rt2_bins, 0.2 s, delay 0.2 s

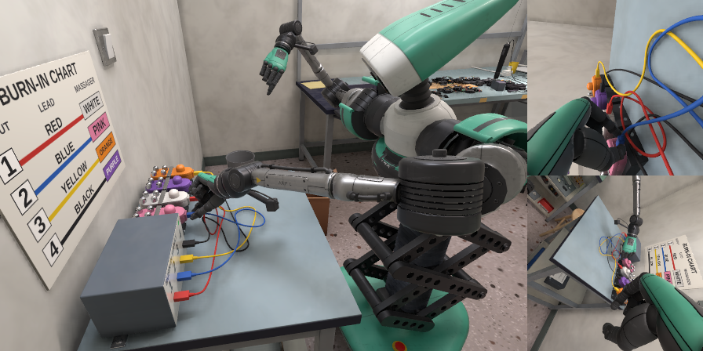R 376 -401 242, 40 -14 -90, 34 94 1, 11, tips 15 28 124, 15 66 126, 7 43 74, -10 40 66, -21 39 59. L 679 -13 56, 72 -7 -69, 9 100 0, 4, tips 14 -33 124, 16 -60 127, 6 -45 63, -10 -43 56, -22 -42 51. Base. Camera 637 606 489, -19 -85 -49, -97 24 -4

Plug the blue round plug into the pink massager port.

0 128 128 128 128 128 128 227 128 128 128 128 128 128 128 128 128 128 128 128 128 128 128 128 128 128 128 128 128 223 128 127 128 128 129 128 128 127 129 128 128 129 128 128 129 128 128 128
